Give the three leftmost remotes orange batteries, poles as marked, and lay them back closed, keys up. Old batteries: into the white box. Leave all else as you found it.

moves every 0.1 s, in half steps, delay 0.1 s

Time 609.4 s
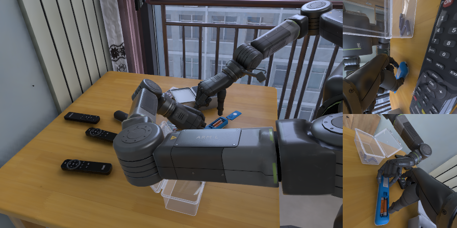C535 R523626429474596488412471461071t515488623i515604624m506543574r490540566l478539560e622570484 L517639418548576544432500573013t512466622i514422623m507455563r490457556l478458551e483588343

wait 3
R508496502502510499500t500505501i500494501
R517494507505520497500t500511501i500489501
R523498508507528498500t500511501i500488501
R522504510507530496500t500511499i500492498
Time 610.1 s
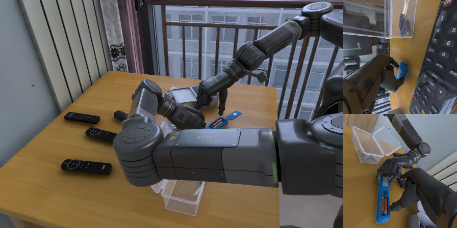C535 R525626430474596492409473469058t515496624i515595626m506543574r490540566l478539560e625573484 L517639418548576544432500573013t512466622i514422623m507455563r490457556l478458551e483588343

R523508513507532496500t500510494i500492490
R523508513507532496500t500512487i500489483e502514499
R523508513508532494500t500511484i500490484e498512499
R522508512508530494500t501510488i501491491e494510500
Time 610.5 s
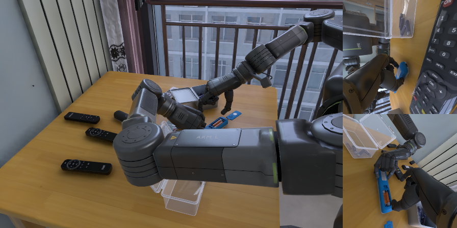C535 R529628433476597502404476487039t516509619i515582616m506543574r490540566l478539560e626577484 L517639418548576544432500573013t512466622i514422623m507455563r490457556l478458551e483588343

R522510510506530493500t500505494i500497498
R522508510506530493500t500503498i500497500
R522506512506532493500t500502499i500498499
R523508513506532493500t501509498i502491497m500500498r500500498l501501498
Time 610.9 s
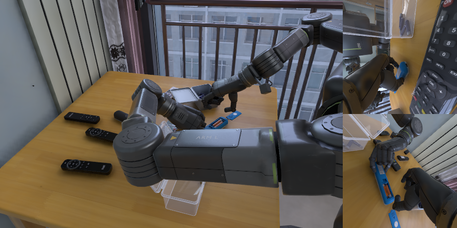C535 R534629436481598510402481507026t516518607i516575608m506543574r490540566l478539560e625579484 L517639418548576544432500573013t512466622i514422623m507455563r490457556l478458551e483588343

R523510513505530491500t500502499i500498499m501500500r501500500l501500500
R523510513505530491500t501508498i501493498m500500498r500500499l501500498
R521508514505532491500t500497501i499504502m500500501r500500501l500500501
R522508512504532493500e474502495
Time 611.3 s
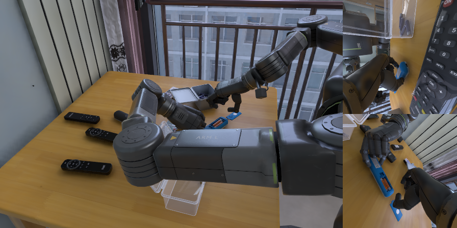C535 R539632439490598517405485528018t516523605i517569606m506543573r490540565l479539559e621581483 L517639418548576544432500573013t512466622i514422623m507455563r490457556l478458551e483588343

R521508514503530490500m500500502
R523508515503530490500
R523510515503530490500
R522510512502530492500
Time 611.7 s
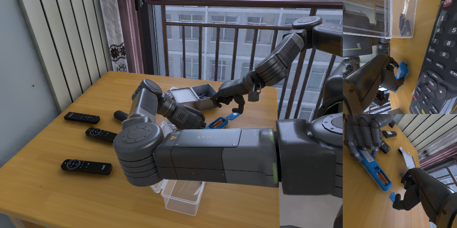C535 R544634443501598520414491550022t517521606i516573608m506543574r490540566l479539560e616582482 L517639418548576544432500573013t512466622i514422623m507455563r490457556l478458551e483588343

R521508514502530492500
R520508516501530490500
R523508515501530490500
R521508514500528492500e485504494
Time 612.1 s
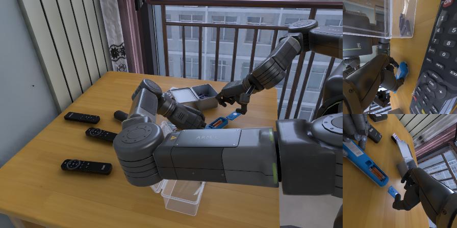C535 R549636446511597519426495567022t517521606i516573608m506543574r490540566l479539560e612585480 L517639418548576544432500573013t512466622i514422623m507455563r490457556l478458551e483588343

R514504508502520494500
R505500504
hold
hold
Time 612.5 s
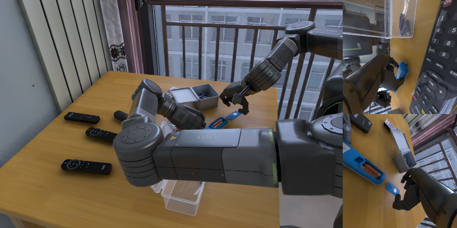C535 R551637448516597518434497575022t517521606i516573608m506543574r490540566l479539560e611585480 L517639418548576544432500573013t512466622i514422623m507455563r490457556l478458551e483588343

hold
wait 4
R502518501
R504536501
R504540501
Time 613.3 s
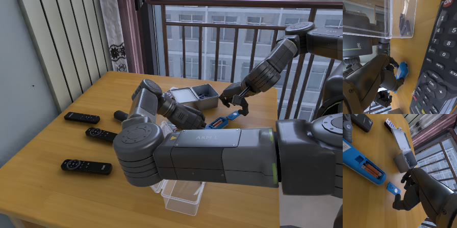C535 R551641448517597518434497575022t517521606i516573608m506543574r490540566l479539560e611587480 L517639418548576544432500573013t512466622i514422623m507455563r490457556l478458551e483588343

R502528501
R501514498
hold
hold
R502502499498498499500t501503500i501497500
